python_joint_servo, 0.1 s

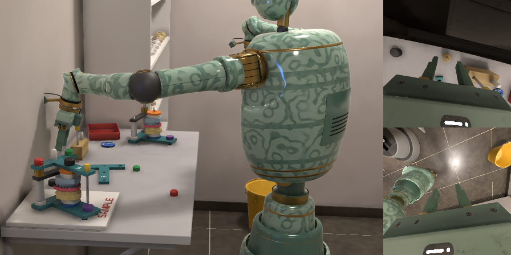R joints 97 72 -77 116 140 -126 59, 417 -354 1041, -1 1 -100, 49 -87 -1, 40. L joints 85 71 -82 75 103 -88 68, 526 564 927, 19 14 -97, 59 -81 0, 44. Torso joints 308. Base. Camera -849 1653 1486, 59 -76 -28, -78 -62 3
right.servo_j([1.695, 1.260, -1.338, 2.016, 2.450, -2.202, 1.031])
right.gripper.move(0.040)
left.servo_j([1.478, 1.237, -1.432, 1.312, 1.806, -1.534, 1.184])
left.gripper.move(0.044)
torso.move(0.308)
base.move(0.000, 0.000, 0.000)

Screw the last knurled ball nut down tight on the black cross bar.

left.servo_j([1.439, 1.221, -1.437, 1.293, 1.780, -1.478, 1.168])
